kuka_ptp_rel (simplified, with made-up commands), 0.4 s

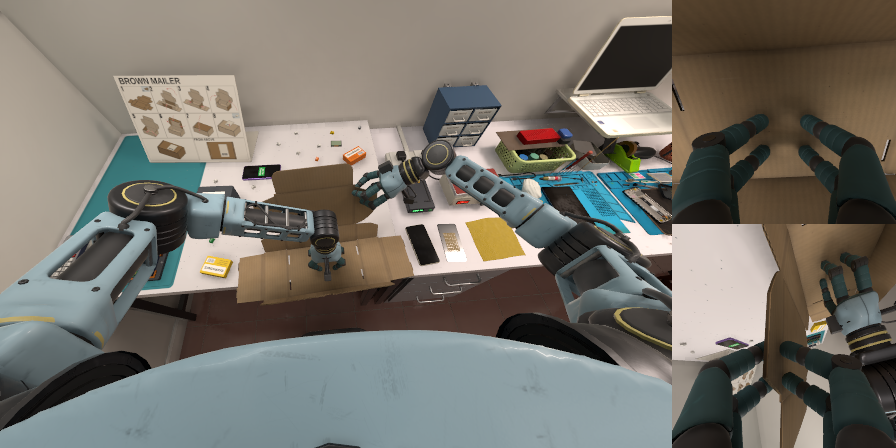R joints 39 47 -52 91 105 -60 -141, 490 -101 981, 4 79 -62, -95 23 23, 1, tips 19 -13 128, 19 4 124, -19 5 125, -19 -12 127. L joints 70 12 -115 89 68 -63 -3, 365 0 818, 0 0 -100, 0 100 0, 31, tips 19 24 131, 19 -23 131, -19 -23 131, -19 24 131. Torso joints 803. Base. Camera 120 -7 1486, 49 -4 -87, -8 -100 0

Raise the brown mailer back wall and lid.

R: PTP_REL {A1 -1.77, A2 3.82, A3 0.57, A4 11.35, A5 -3.31, A6 0.39, A7 -6.64}
R: GRIP(0.0)
R: SET_index({index_x 0.0, index_y -0.1, index_z -0.5})
R: SET_middle({middle_x 0.0, middle_y 0.8, middle_z -1.3})
R: SET_ring({ring_x 0.0, ring_y 1.6, ring_z -1.6})
L: PTP_REL {A1 0.00, A2 -0.05, A3 0.04, A4 -0.04, A5 0.03, A6 -0.04, A7 -0.01}
L: GRIP(31.3)
L: SET_middle({middle_x 0.0, middle_y -0.9, middle_z -0.8})
